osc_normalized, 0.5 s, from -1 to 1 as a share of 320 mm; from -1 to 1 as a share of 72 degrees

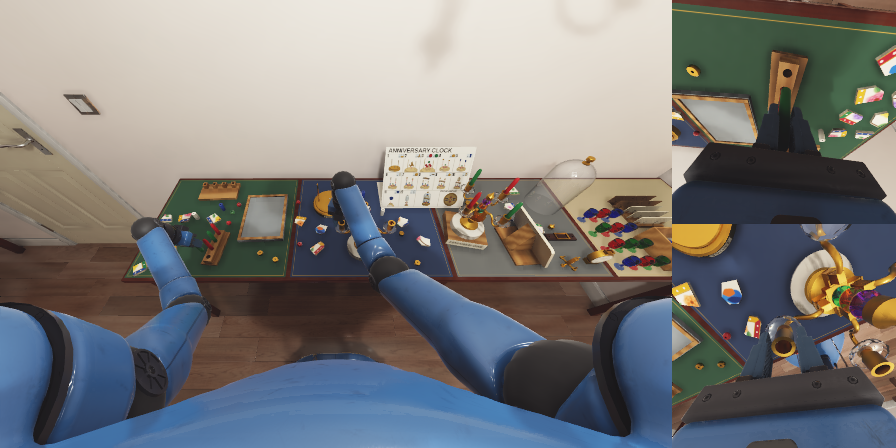R 617 -28 960, 0 0 -100, -34 -94 0, 35. L 557 545 922, 34 -4 -94, 11 99 0, 18. Base. Head -1 54. Camera 103 0 1681, 58 -1 -81, -1 -100 0

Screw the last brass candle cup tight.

[0.000, -0.001, -0.002, 0.000, 0.000, 0.004, 0.58, 0.000, 0.000, 0.000, 0.000, 0.000, 0.000, 0.75, 0.000, 0.000, 0.000, 0.000, 0.000]
